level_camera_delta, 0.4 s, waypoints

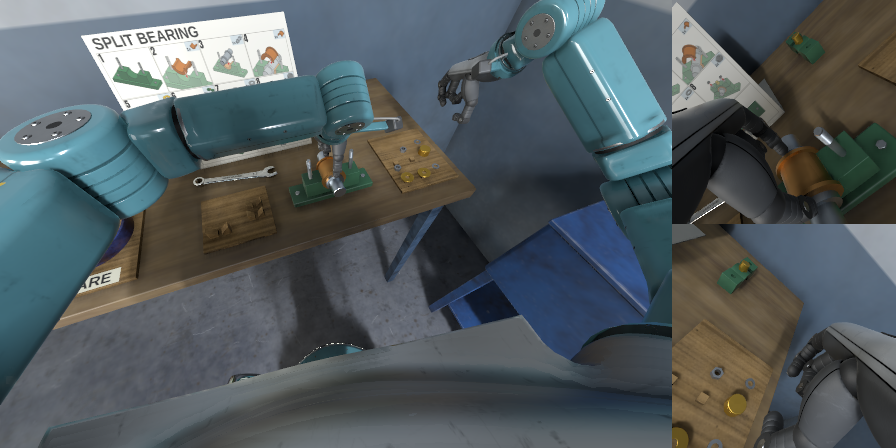R 260 305 493, 0 100 0, -23 0 97, 28, tips 16 17 107, 16 76 108, 6 44 74. L -12 355 390, 0 100 1, 34 1 -94, 35, tips 16 -13 124, 15 -81 126, 6 -45 63. Base. Camera 448, 0 85 53, 100 0 0

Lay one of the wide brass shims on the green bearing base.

R499498497500499500501t500500500i500500500m500500500 L500494500500500500505t500504500i500497500m500501510 B500500500
